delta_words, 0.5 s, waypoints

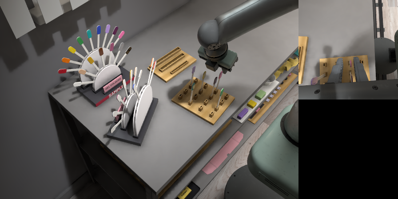R 214 655 694, 30 88 36, 77 0 -64, 22. Camera 793, -3 76 65, 100 4 0

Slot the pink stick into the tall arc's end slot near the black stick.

R down 30
